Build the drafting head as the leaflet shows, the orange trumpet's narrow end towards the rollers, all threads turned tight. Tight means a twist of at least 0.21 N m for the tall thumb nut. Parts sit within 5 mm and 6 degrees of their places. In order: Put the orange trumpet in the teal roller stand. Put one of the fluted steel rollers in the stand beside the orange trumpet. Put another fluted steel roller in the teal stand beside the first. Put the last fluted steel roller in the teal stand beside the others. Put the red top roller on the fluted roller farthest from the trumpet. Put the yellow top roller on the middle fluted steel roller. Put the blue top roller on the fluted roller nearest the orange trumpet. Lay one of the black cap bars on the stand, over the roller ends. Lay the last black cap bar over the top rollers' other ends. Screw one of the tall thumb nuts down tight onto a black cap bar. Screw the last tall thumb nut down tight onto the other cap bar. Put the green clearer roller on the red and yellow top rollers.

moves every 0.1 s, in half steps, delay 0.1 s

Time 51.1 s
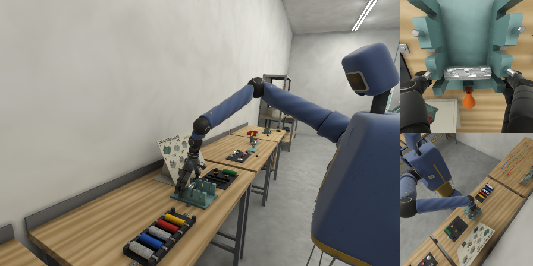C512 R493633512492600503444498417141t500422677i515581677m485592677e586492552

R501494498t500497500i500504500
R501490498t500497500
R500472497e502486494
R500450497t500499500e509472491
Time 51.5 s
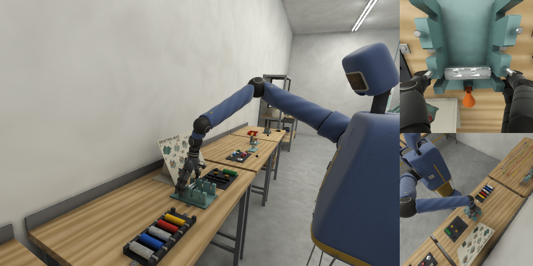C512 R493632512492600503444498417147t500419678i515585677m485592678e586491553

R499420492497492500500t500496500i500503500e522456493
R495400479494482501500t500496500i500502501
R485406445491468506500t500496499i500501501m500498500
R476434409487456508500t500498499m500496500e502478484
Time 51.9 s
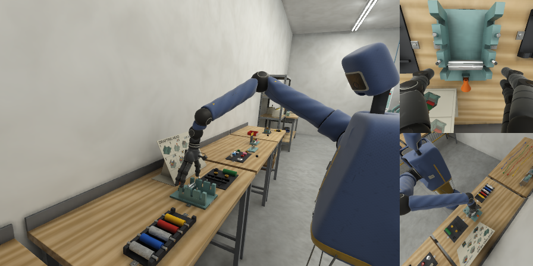C512 R492617511491600501449496414152t500415677i515588677m485591678e591482551

R466466385485448511500m500496500e485496482
R464490374485442514500t500499500e476514485
R465502373483438520500e476526493
R466506371483434525500e476532495
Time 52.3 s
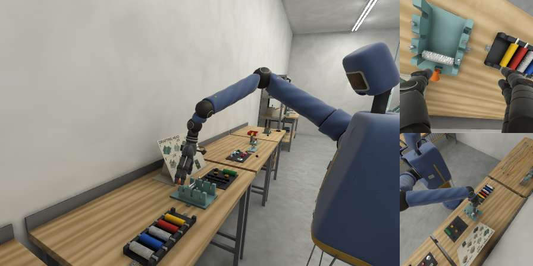C512 R486608489486598487483485403152t500413677i515587678m485587678e589479547

R466504371483434527500e473536496
R466504371485434531500e469540495
R465504370486436534500e467540491
R463506371486440537500e463542486
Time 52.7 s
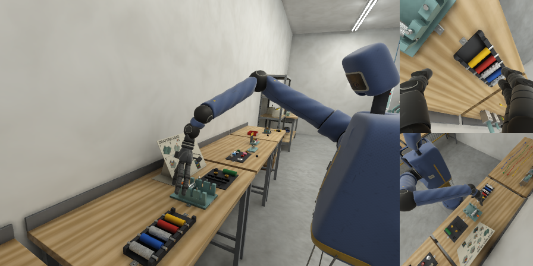C512 R479609462479593468532476408152t500412677i515587678m485587678e584484545

R463506371488446538500e461544480
R467512374491452537500e457548474
R471532389491458533500e454558475
R476554409492466529500
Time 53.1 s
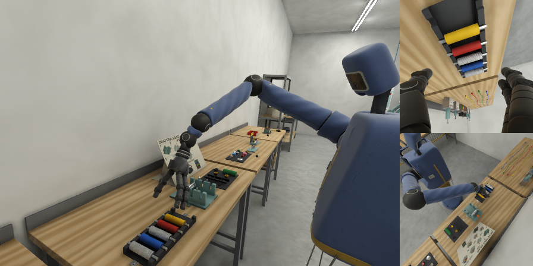C512 R472611436473583452571483431152t500412677i515587678m485587678e576491539

R485566445495478521500
R495564477497488515500
R501540496
hold
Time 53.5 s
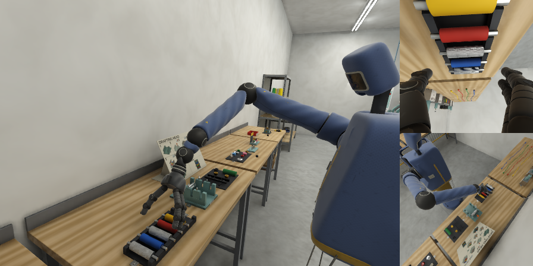C512 R469623423471577444584493446152t500412677i515587678m485587678e568502535

hold
R501498498500500500500
hold
R500502497
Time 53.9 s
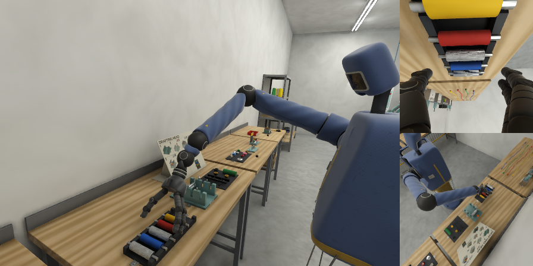C512 R469624423470577443584493446152t500412677i515587678m485587678e568504536

R500514497
R500528497e491520496
R498542499e487528494
R498546499
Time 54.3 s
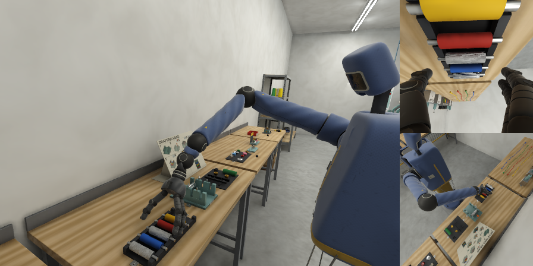C512 R469627423470577443584493446152t500412677i515587678m485587678e567506536

R500544500
R501532498
R501516498
hold
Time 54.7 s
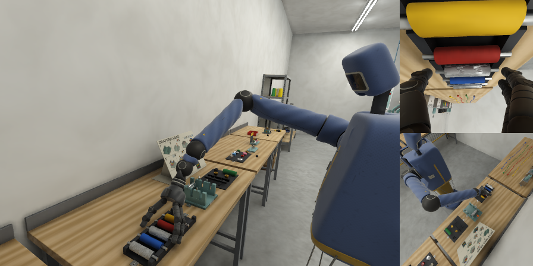C512 R468636423470577443584493446152t500412677i515587678m485587678e565512535

R501498498
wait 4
R501500498
hold
hold
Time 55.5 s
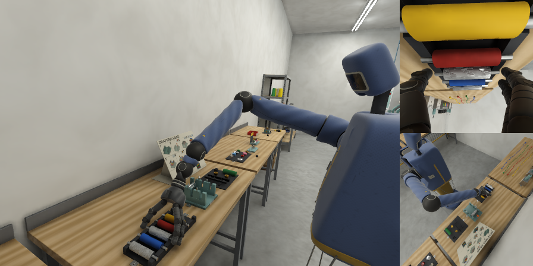C512 R468637423470577443584493446152t500412677i515587678m485587678e565513535

hold
R500498497503500500500t500508500i500491500m500492500
R500498497504500498500t500512500i500487500m500488500
R500498497504500498500i500488500m500489500
R501498498504500498500t500507499i500501500m500491499
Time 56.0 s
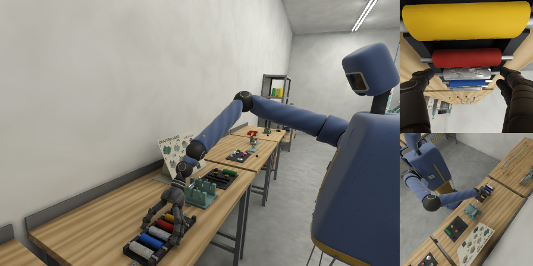C512 R468637423470577444584493446138t500419677i515580678m485579679e565512534

R501496498504500498500t500494500m500496500
R501496498504500498500t500496501i500496501m500501500
R502496497504500498500t500505503i500489502m500497501
Rt500518503i500481502m500488501
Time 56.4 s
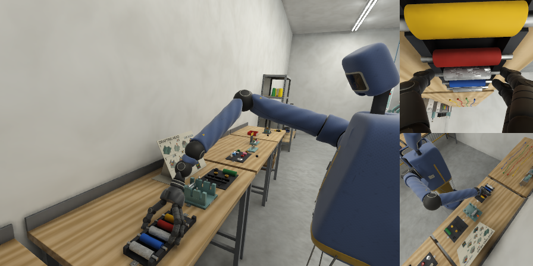C512 R468637423472579446584493446136t500417677i515581678m485572678e564511532

R498498499t500524503i500479503m500483502
Rt500521502i500479502
Rt500521502i500476502m500510499
Ri500474502m500509499
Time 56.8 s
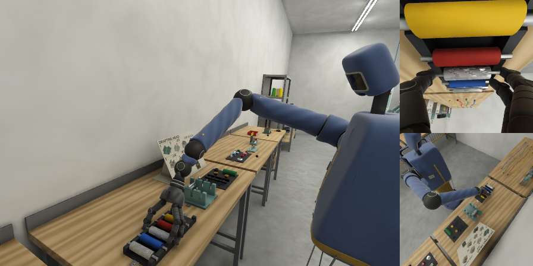C512 R468637423472580447584493446126t500424678i515580677m485565680e564510531

Rt500518502i500473503m500515497
Ri500472503m500510498
Rm500507499
hold
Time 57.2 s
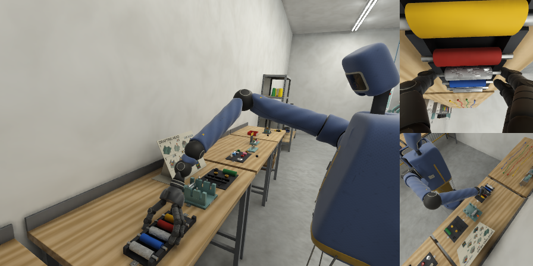C512 R468637423472580447584494446131t500425678i515581677m485577678e564510531

Rm500503500
Rm500503500
hold
hold
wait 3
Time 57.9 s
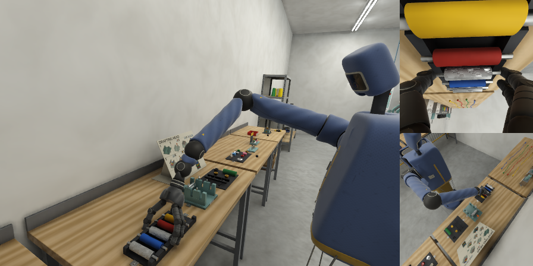C512 R468637423472580447584494446135t500425678i515580677m485583677e564510531

R503494500
hold
hold
R501478498
R501456498e507476500
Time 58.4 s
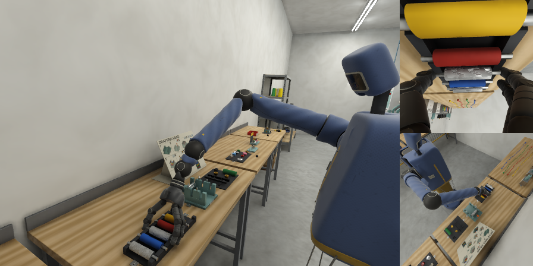C512 R468637423472580447584494446135t500424678i515580677m485583677e564510531

R501430498502506497500e512454496
R503408500503514492500e517440493
R509392511505524486500e526426494
R518392530505532482500e536420498
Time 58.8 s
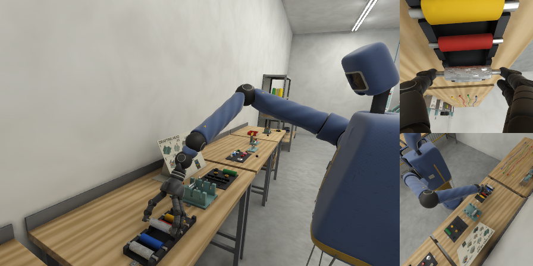C512 R468625423471581449581492442135t500424678i515580677m485583677e566501531

R531414561508542479500e542430513
R542446586508548479500e546446528
R549474603508554479500e545458534
R552488610509558480500e541466532
